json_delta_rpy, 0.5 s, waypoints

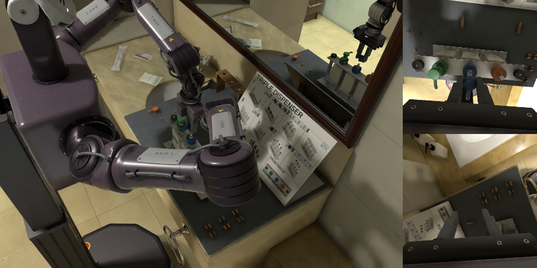R 439 -273 229, 24 -20 -95, -90 31 -29, 46. L 417 2 235, -1 0 -100, 1 -100 0, 24. Base. Camera 31 -716 1080, 35 58 -73, 87 -50 1

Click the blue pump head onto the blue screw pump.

{"right": {"position": {"x": 0.1, "y": -0.7, "z": -0.2}}, "left": {"position": {"x": 0.5, "y": 0.5, "z": -13.5}, "rotation": {"roll": 0.3, "pitch": -0.6, "yaw": 0.4}, "grip": 0.00}, "base": {"forward": -0.2, "left": -0.3, "turn_left": 0.0}}
